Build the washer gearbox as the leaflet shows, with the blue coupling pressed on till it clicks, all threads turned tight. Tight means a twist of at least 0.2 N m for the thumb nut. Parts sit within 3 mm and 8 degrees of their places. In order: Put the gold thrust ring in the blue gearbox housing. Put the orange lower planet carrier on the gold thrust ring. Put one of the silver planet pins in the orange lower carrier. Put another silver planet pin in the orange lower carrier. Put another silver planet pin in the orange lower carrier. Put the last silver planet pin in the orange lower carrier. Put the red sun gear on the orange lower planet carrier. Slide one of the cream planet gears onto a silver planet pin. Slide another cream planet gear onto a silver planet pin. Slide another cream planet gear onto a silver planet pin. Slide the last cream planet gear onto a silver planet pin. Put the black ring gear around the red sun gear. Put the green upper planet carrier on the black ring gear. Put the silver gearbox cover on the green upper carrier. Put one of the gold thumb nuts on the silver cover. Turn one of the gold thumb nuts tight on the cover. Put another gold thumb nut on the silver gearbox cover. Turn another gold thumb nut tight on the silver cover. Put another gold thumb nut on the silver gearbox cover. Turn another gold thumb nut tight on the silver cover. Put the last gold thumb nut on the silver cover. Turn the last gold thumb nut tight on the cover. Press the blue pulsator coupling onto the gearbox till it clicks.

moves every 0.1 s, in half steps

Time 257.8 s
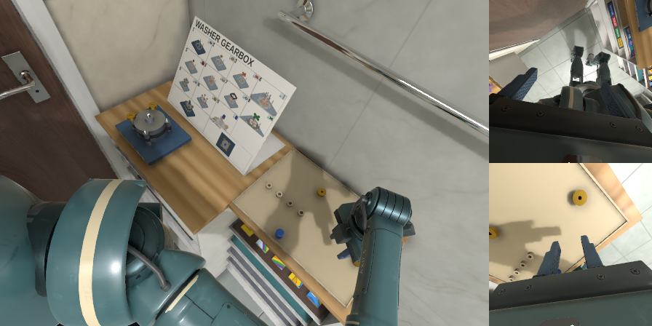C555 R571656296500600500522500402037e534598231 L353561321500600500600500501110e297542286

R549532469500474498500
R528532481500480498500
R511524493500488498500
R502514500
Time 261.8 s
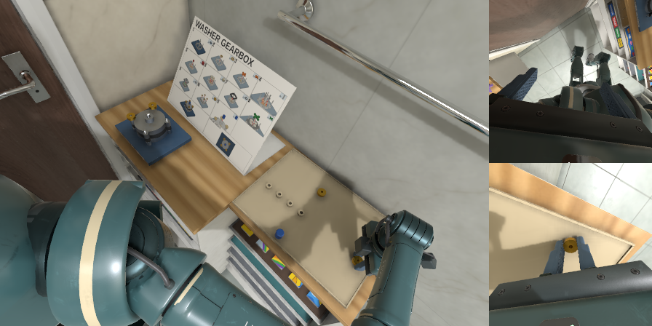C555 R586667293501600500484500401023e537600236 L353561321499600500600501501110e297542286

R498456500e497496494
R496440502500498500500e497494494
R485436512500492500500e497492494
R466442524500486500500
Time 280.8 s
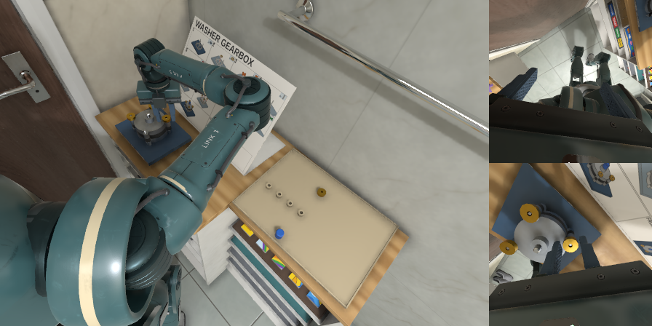C555 R453653392501600501597499524032e509587344 L353561321499600500600501501110e297542286

R500500500500456500500
hold
hold
R500500500500500500481
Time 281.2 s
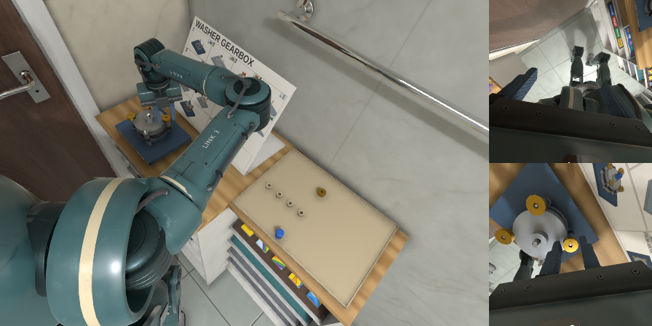C555 R453653392501600501594499534032e509588344 L353561321499600500600501501110e297542286

hold
hold
hold
R500500500500526500500
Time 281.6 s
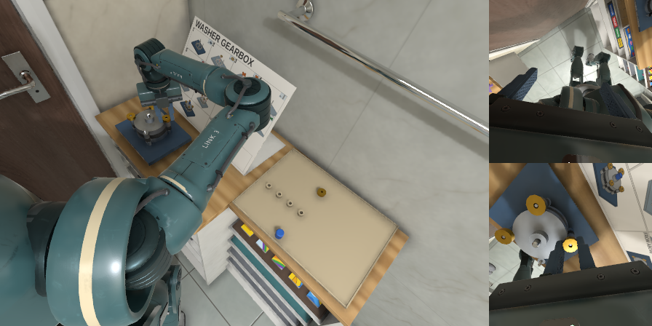C555 R453653392501600501594499533023e509588344 L353561321499600500600501501110e297542286

R500500500500570500500
R500500500500602502500e500496500
R500500500500614502500
R500500500500614502500
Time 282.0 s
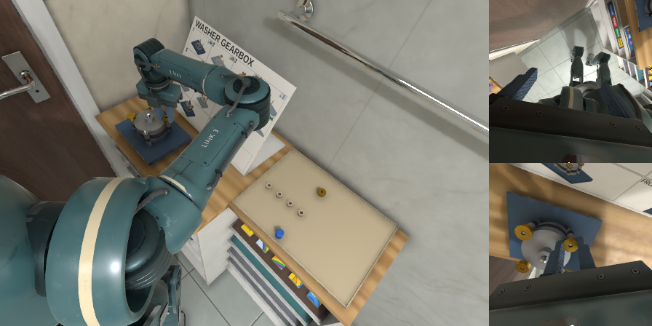C555 R453653392501600501592499462023e509587344 L353561321499600500600501501110e297541286

R500500500500614502500
R500500500500616504500e504496498
R500500500502616504500
R500500500502616502500
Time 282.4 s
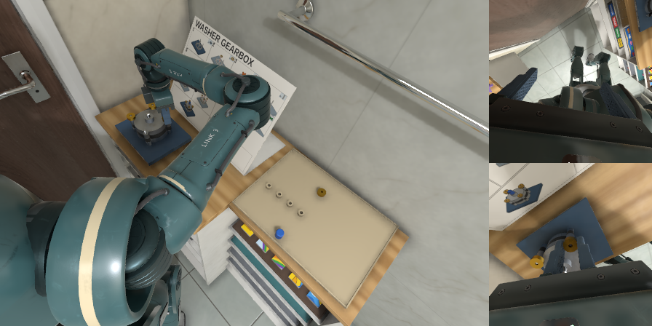C555 R453653392501600501533500406023e509587344 L353561321499600500600501501110e297541286

R500500500502614502500
R500500500502614502500
R500500500502614502500
R500498500502614502500e500494500
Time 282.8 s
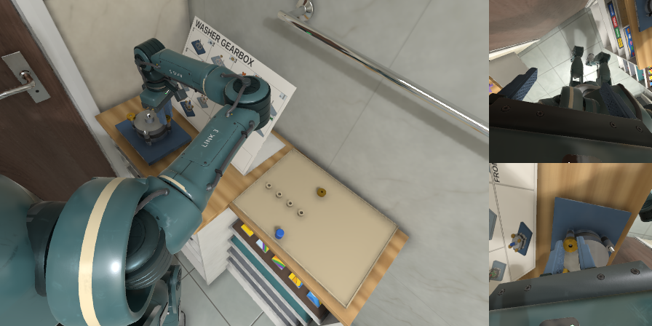C555 R453653392501600501453501412023e509587344 L353561321500600500600500501110e297541286

R500498500502616502500
R500498500502616502500
R500498500502614502500
R500498500502614502500
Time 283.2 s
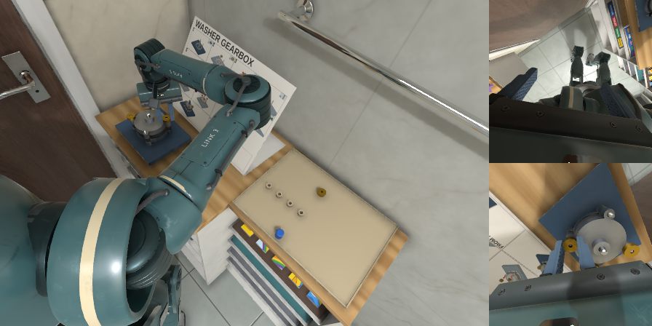C555 R453653392501600502403501477023e509586344 L353561321499600500600501501110e297542286

R500498500500614502500e496492502
R500498500500614502500
R500498500500614502500
R500498500500612502500
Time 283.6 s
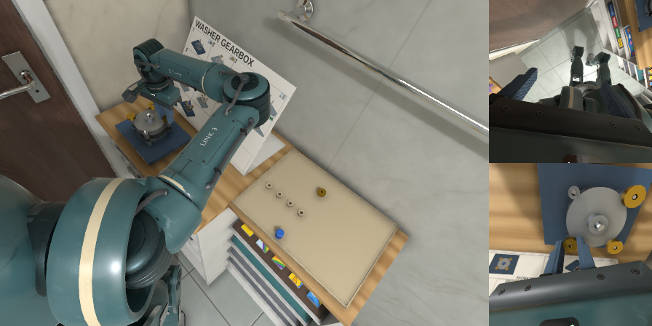C555 R453653392501600501417500556023e509585344 L353561321499600500600501501110e297542286

R500498500500612502500
R500498500502616502500
R500498500502616502500
R500498500502614502500e502490498
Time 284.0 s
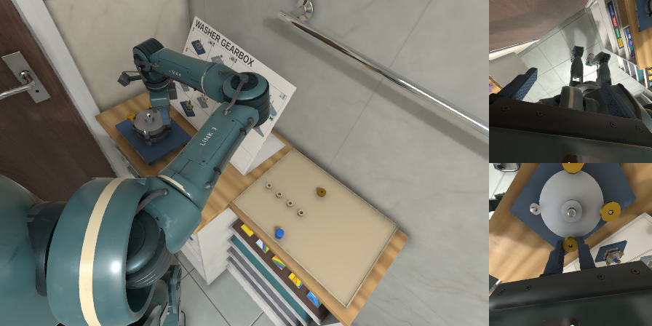C555 R453653392502600501486500599023e508585344 L353561321499600500600501501110e297542286

R500498500502614502500
R500498500502590502500
R500498500502546502500
hold
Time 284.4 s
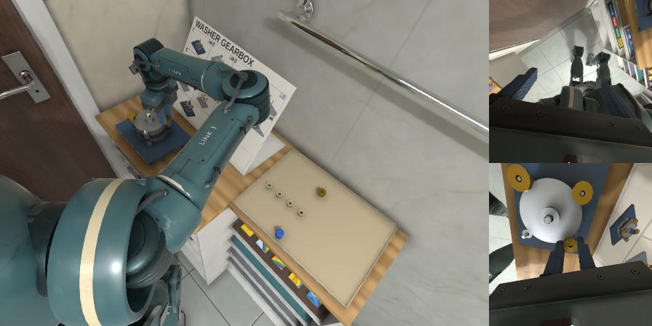C555 R453653392501600501537499593023e508584344 L353561321499600500600501501110e297542286

hold
R500498500502500500510
R500498500502500500509
hold
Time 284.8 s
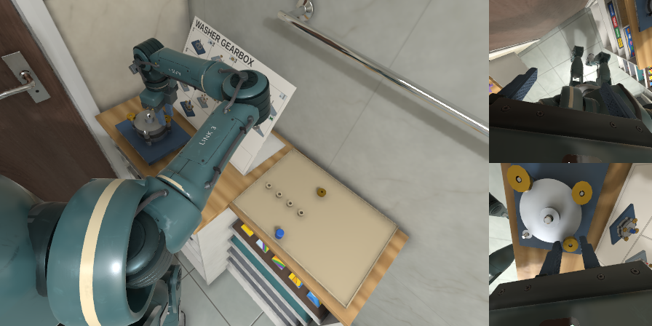C555 R453653392501600501537499593032e508584344 L353561321499600500600501501110e297542286

hold
R500500500500492500500
R500500500500454500500
R500500500500412500500
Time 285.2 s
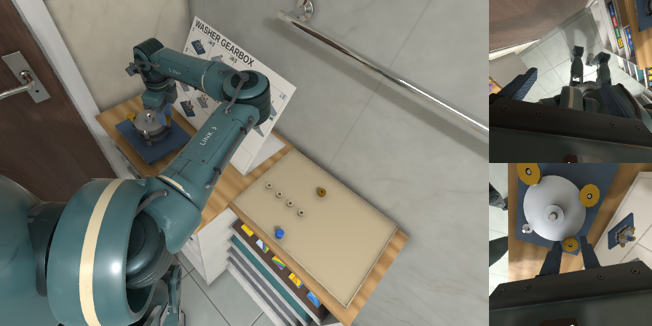C555 R453652392501600502515498599032e509584344 L353561321499600500600501501110e297542286

R500502500500390498500
R500502500500386498500
R500500500500388498500
R502498500500386498500
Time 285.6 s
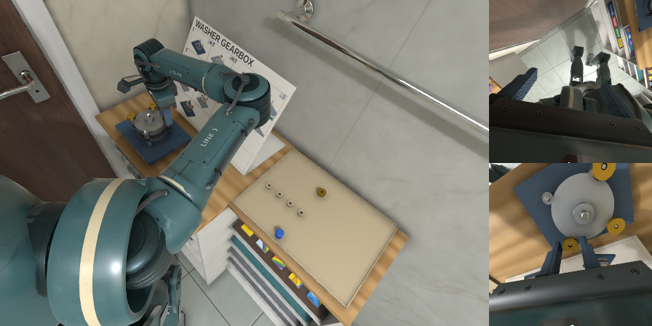C555 R453652392501600502438499578032e509585344 L353561321499600500600501501110e297542286

R500500500500386498500e500498500
R500502500500384498500
R500500500500386498500
R500500500500386498500
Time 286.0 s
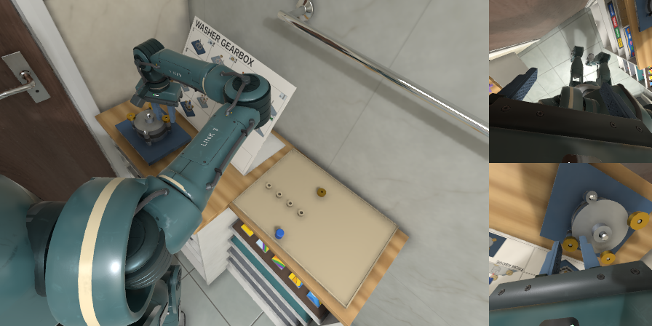C555 R453652392501600502400501506032e509586344 L353561321500600500600500501110e297541286

R500500500500386498500
R500500500498384498500
R500500500498386500500e502496498
R498500500500386500500
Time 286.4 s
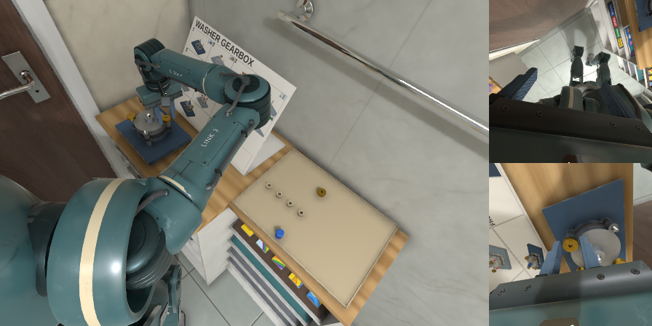C555 R453653392500600501429501430032e509586344 L353561321499600500600501501110e297542286

R500498500500384500500
R500498500500384498500
R500502500500386498500
R500502500500386498500
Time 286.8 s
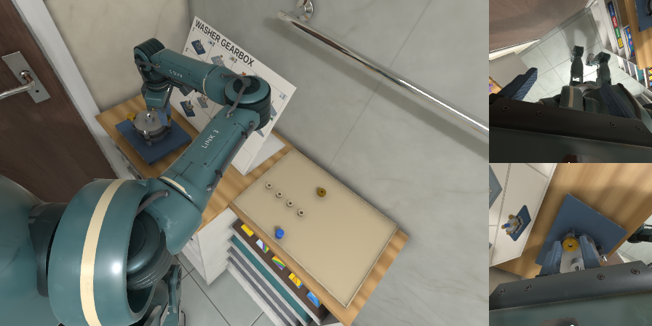C555 R453653392501600501505501400032e509587344 L353561321499600500600501501110e297542286

R500500500500386500500e500496500
R500500500500386500500
R500498500500386498500
R500500498500386498500
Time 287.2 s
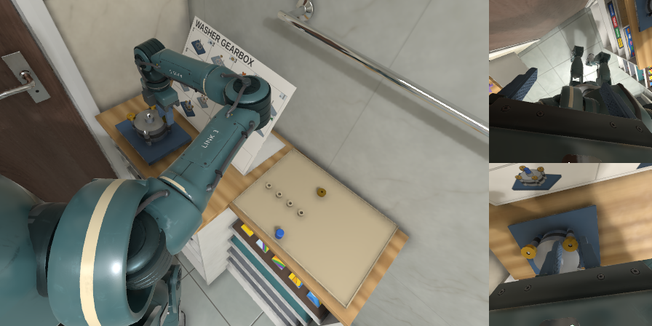C555 R453652392501600501577500437032e509587344 L353561321499600500600501501110e297542286

R500500500500386498500
R500500500500386498500
R500500500500384498500
R500500500500392498500e500498500
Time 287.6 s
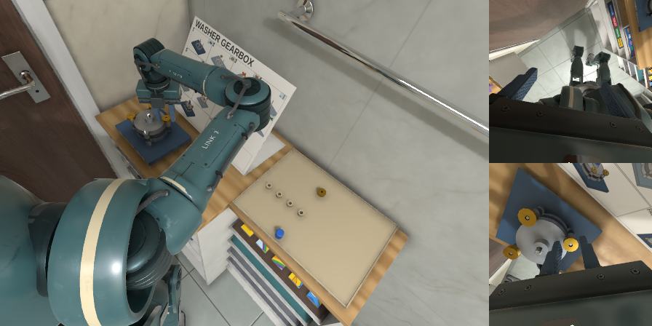C555 R453653392501600501599499514032e509588344 L353561321499600500600501501110e297542286

R500500500500432500500
R500500500
hold
R500500500500500500481
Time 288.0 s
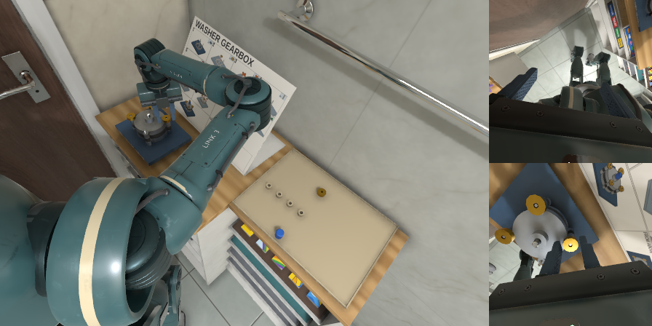C555 R453653392500600501594499534032e509587343 L353561321500600500600500501110e297542286

hold
hold
hold
R500500500500508500500
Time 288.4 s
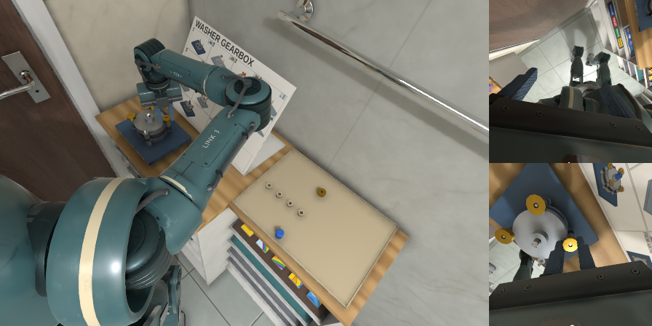C555 R453653392500600501594499534023e509587343 L353561321500600500600500501110e297542286

R500500500500546500500
R500500500500588500500
R500500500500610502500
R500500500500614502500e500496500
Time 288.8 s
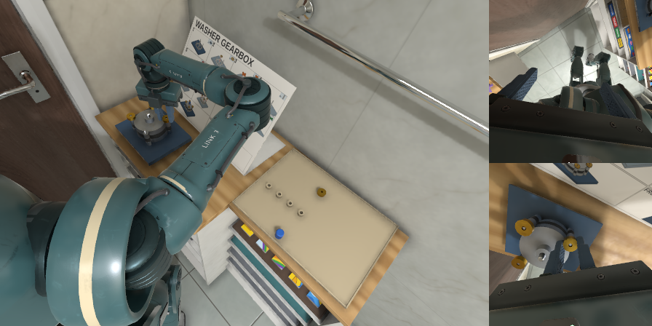C555 R453653392501600501596499471023e509587344 L353561321499600500600501501110e297542286

R500500500500614502500
R500500500500614504500
R500500500500616504500
R500500500502614504500e504496498
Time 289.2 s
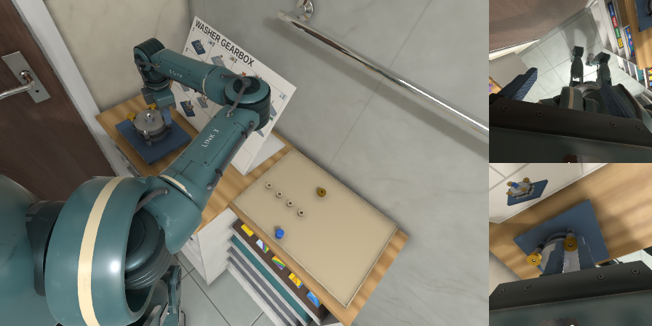C555 R453653392501600501543500410023e509587344 L353561321500600500600500501110e297541286

R500500500502614502500
R500500500502616502500
R500500500502616502500
R500500500502614502500
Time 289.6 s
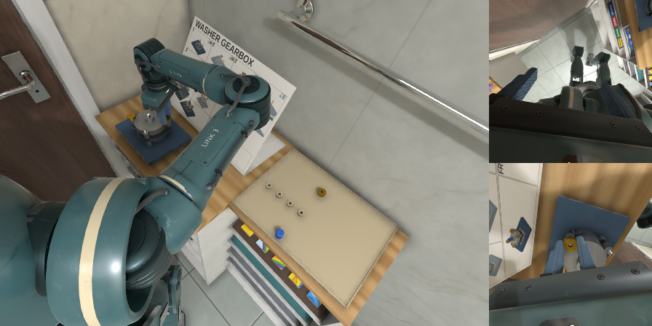C555 R453653392501600501461501408023e509587344 L353561321499600500600501501110e297542286

R500500500502612502500e500494500
R500500500502614502500
R500500500500614502500
R500500500500616502500
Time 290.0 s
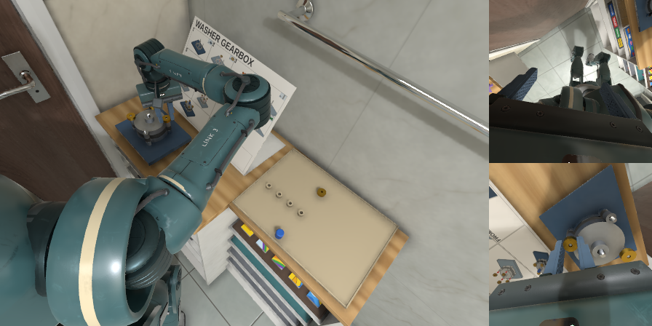C555 R453653392501600501406501466023e509586344 L353561321499600500600501501110e297542286

R500498500500614502500
R500498500500614502500
R500498500500614502500e502492498
R500498500502616502500
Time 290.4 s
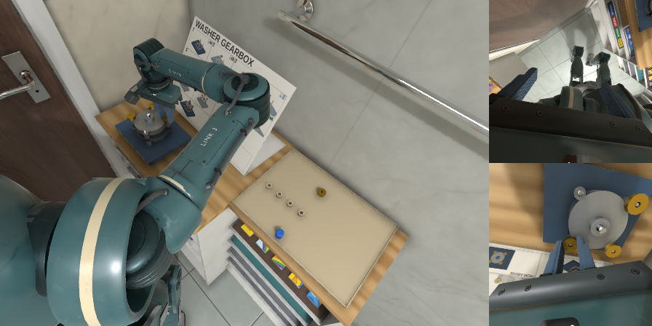C555 R453653392501600501408501538023e509585344 L353561321500600500600500501110e297542286

R500498500502614502500
R500498500502614502500
R500498500502614504500
R500498500502614504500
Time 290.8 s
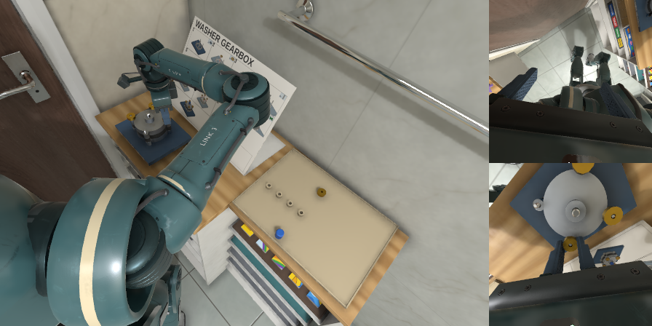C555 R453653392501600501476499597023e509585344 L353561321499600500600501501110e297542286

R500498500502614502500
R500498500500608502500e502490498
R500498500502568502500
R500498500502526500500
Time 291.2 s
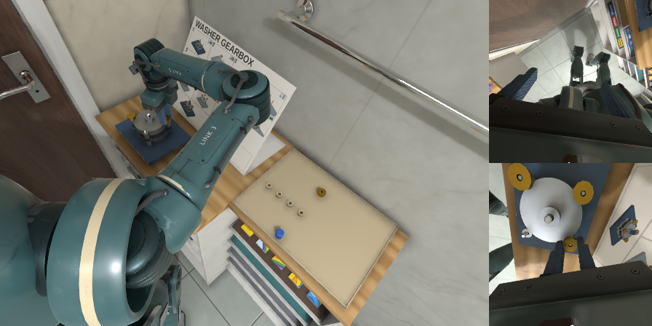C555 R453653392501600501536499593023e509584344 L353561321499600500600501501110e297542286

hold
hold
R500498500500498500510
R500498500500498500509
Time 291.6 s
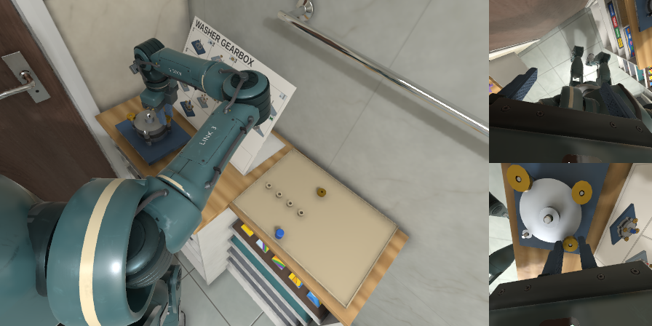C555 R453653392501600501537499593031e509584344 L353561321499600500600501501110e297542286

hold
hold
R500502500502494500500
R500500500500454500500
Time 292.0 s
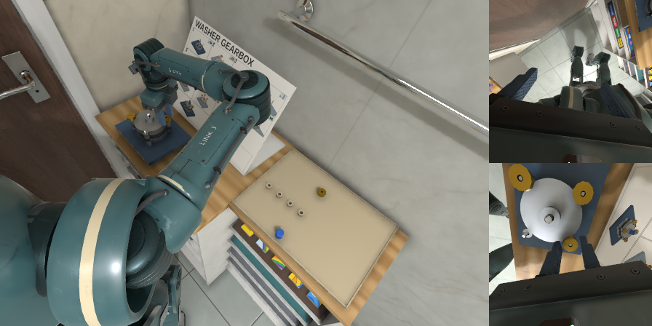C555 R453653392501600501531498595032e509584344 L353561321499600500600501501110e297542286

R500500500500412498500
R500500500500392498500
R500502500500386498500
R500500500500384498500
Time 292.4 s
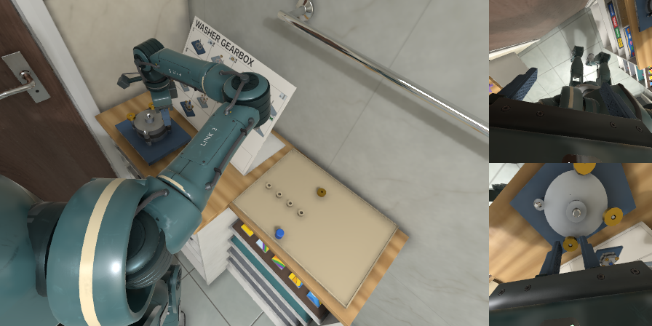C555 R453653392501600501455499589032e509585344 L353561321500600500600500501110e297542286

R500500500500386500500
R500500500500384500500e504498498
R500500500500384498500
R500500500500386498500
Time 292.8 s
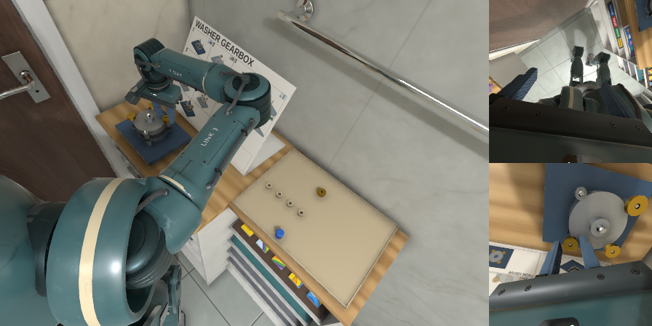C555 R453652392501600502407500536032e509585344 L353561321499600500600501501110e297542286

R500500500500386498500
R502500500500386498500
R500500500500386498500
R500500500500386500500
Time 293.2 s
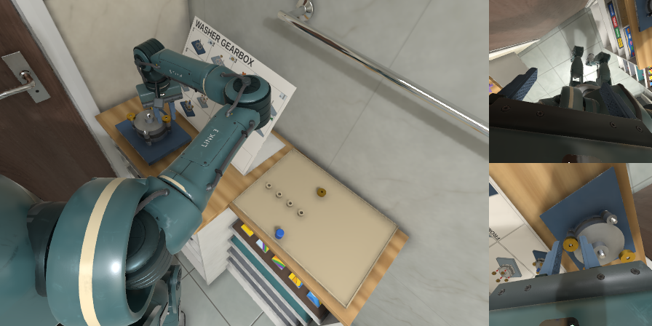C555 R453653392501600502416502445032e509586344 L353561321500600500600500501110e297542286

R500500500500386500500e500496500
R500500500500388498500
R498498500500388498500
R500500500500386498500
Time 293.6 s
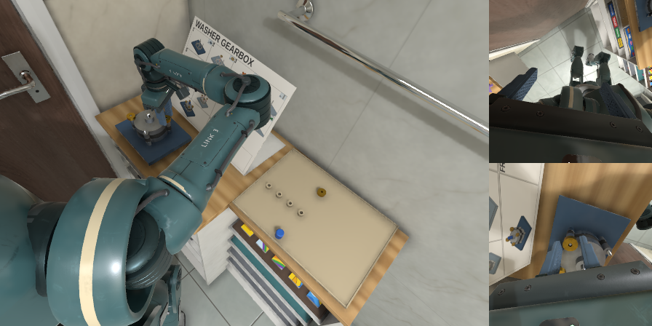C555 R453652392501600501484502401032e509586344 L353561321500600500600500501110e297542286

R500502500500384500500
R500500500500386500500
R500500500500388498500
R500500500500386498500e496496502
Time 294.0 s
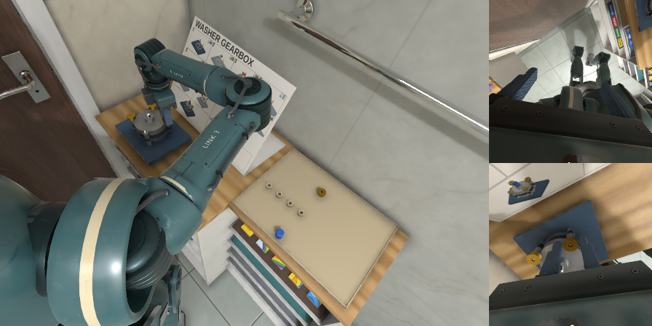C555 R453653392500600502562501422032e510587343 L353561321499600500600501501110e297542286

R500500500500384498500
R500500500500386498500
R500500500500386498500
R500500500500386498500
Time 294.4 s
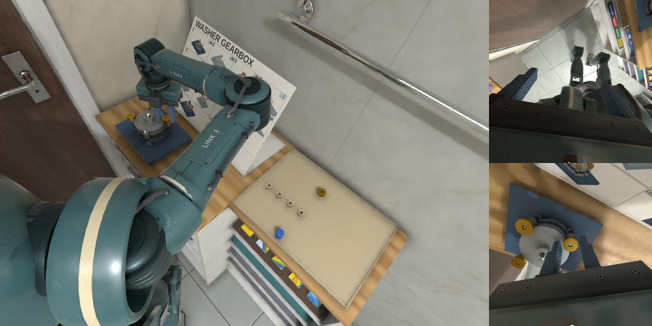C555 R453652392501600502600500495032e509587344 L353561321499600500600501501110e297542286

R500500500500394498500
R500500498498432500500
R500500500
R500500500500496500500
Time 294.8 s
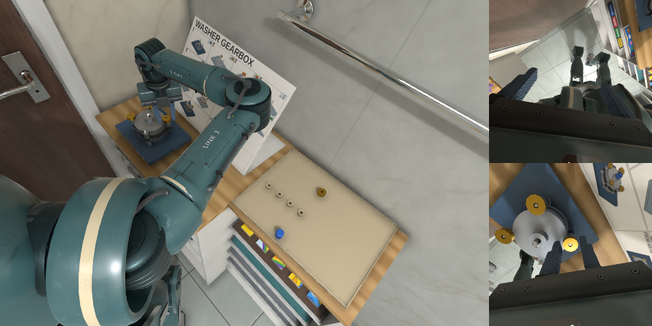C555 R453653392500600501594500534032e509588344 L353561321500600500600500501110e297542286

R500500500500500500481
hold
hold
hold
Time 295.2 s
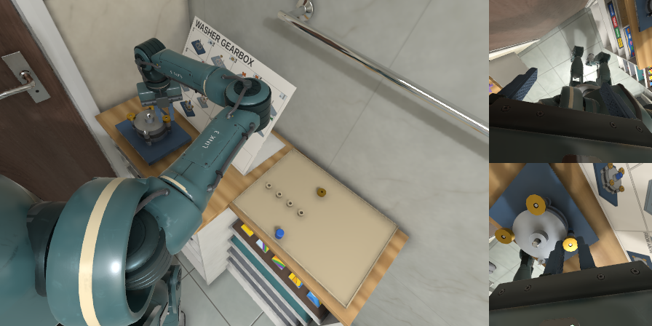C555 R453653392500600501594500534023e509588344 L353561321499600500600501501110e297542286

R500500500500508500500
R500500500500546500500e496492502
R500500500500588500500
R500500500500610500500
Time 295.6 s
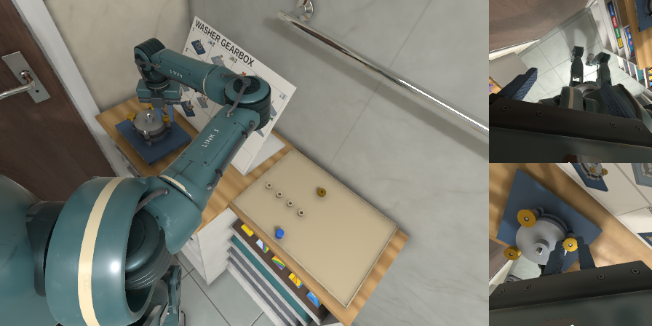C555 R453653392500600501600500493023e509587344 L353561321499600500600501501110e297541286

R500500500500614500500
R500500500500614502500
R500500500502616502500
R500500500502614502500
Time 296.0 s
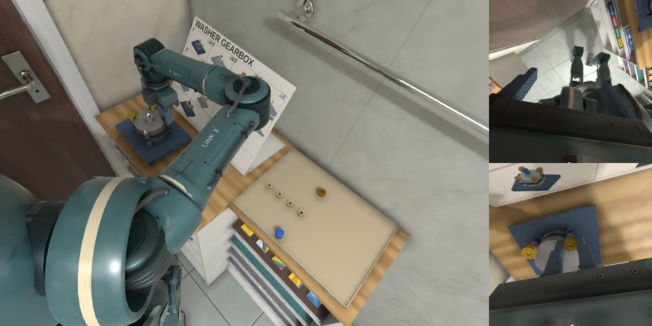C555 R453653392501600501561500421023e509587344 L353561321500600500600500501110e297541286

R500500500502614502500e500496500
R500500500500614502500
R500500500502614502500
R500500500502614502500
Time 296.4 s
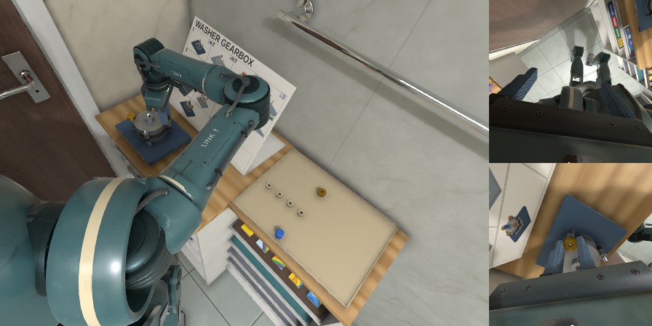C555 R453653392501600501482501402023e509587344 L353561321499600500600501501110e297542286

R500500500502614502500e500494500
R500500500502614502500
R500500500502614502500
R500500500502614502500
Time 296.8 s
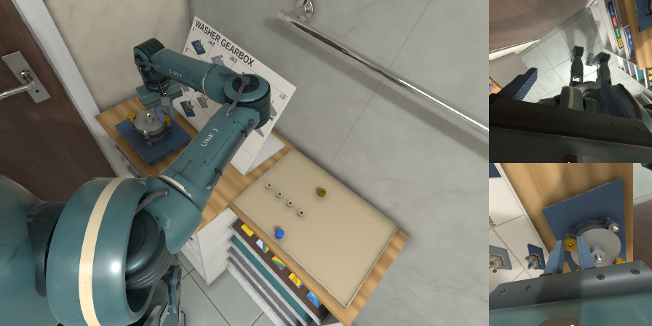C555 R453653392501600501415501447023e509586344 L353561321499600500600501501110e297542286

R500500500502614502500
R500500500500614502500
R500500500500606502500e502492498
R500500500500570502500
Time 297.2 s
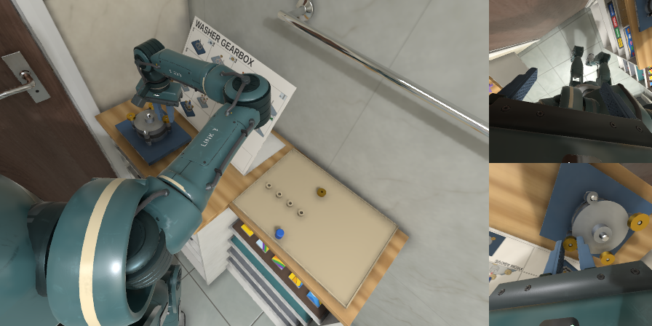C555 R453653392501600502402500520023e509586344 L353561321499600500600501501110e297542286

R500500500500530500500
hold
hold
hold
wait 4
